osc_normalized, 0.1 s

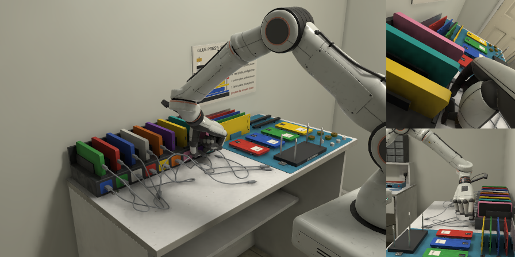R 743 44 20, 16 1 -99, 14 -99 1, 1, tips 24 51 155, 26 82 156, 9 64 89, -15 61 79, -32 60 72. Base. Camera -288 748 572, 79 -51 -34, -55 -84 -2

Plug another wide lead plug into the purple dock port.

[-0.023, 0.000, 0.004, 0.000, 0.000, 0.000, 1.00, -0.002, -0.019, 0.009, -0.006, 0.023, 0.017, 0.000, 0.000, 0.000, 0.000, 0.000, 0.000, 0.000, 0.000, 0.000, 0.000, 0.000, 0.000]
